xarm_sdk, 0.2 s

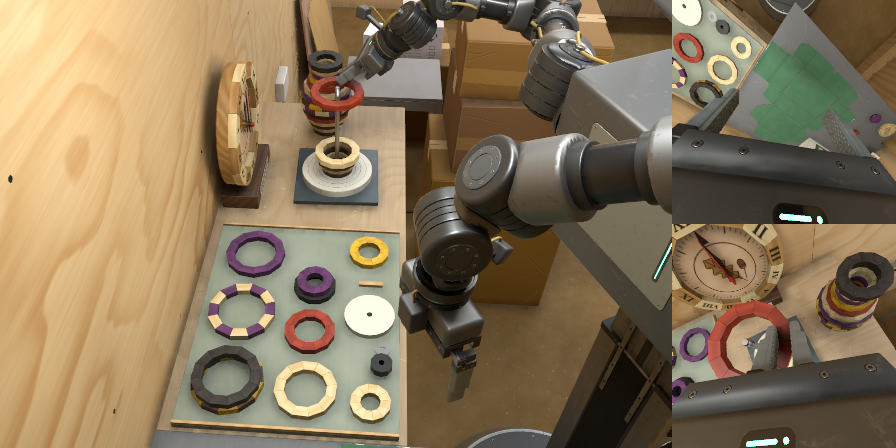R 239 -747 264, 55 -44 -71, -63 -78 0, 17. L 454 60 396, 0 0 -100, 0 100 0, 110. Base. Camera 741 461 1091, -26 -66 -70, -93 37 0
right.set_servo_cartesian([238.6, -747.2, 263.7, 179.9, -44.9, -38.7])
right.set_gripper_position(132)
left.set_servo_cartesian([453.7, 59.9, 395.5, -180.0, 0.0, -180.0])
left.set_gripper_position(850)
base.move(0.0, 0.0, 0.0)

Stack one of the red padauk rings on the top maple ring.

right.set_servo_cartesian([238.3, -746.9, 207.5, 180.1, -44.9, -38.5])
right.set_gripper_position(0)
left.set_servo_cartesian([453.7, 59.5, 395.5, -180.0, 0.0, -180.0])
base.move(-0.1, 0.0, 0.0)
